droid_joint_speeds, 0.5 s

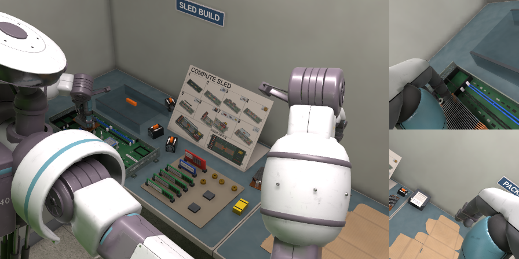R joints 2 81 62 119 90 -103 21, 429 -545 531, 0 0 -100, 100 0 0, 119, tips 21 -14 152, 30 130 154, 6 130 155. L joints 52 78 -57 123 38 -96 116, 521 500 64, -1 0 -100, -33 -94 1, 50, tips 21 -10 153, 21 -106 154, 9 -56 78. Torso joints 528. Base. Camera -291 -811 1133, 61 52 -60, 66 -75 2

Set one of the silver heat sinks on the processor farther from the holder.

[0.00, 0.00, 0.00, 0.00, 0.00, 0.00, 0.00, 0.00, 0.000, 0.000, 0.000, 0.000, 0.000, 0.000, 0.000, 0.000, 0.000, -0.03, -0.02, -0.02, -0.03, -0.04, 0.03, 0.01, 0.71, 0.000, 0.000, 0.000, 0.000, 0.000, 0.000, 0.000, 0.000, 0.000, 0.000, 0.000, 0.000, 0.000]
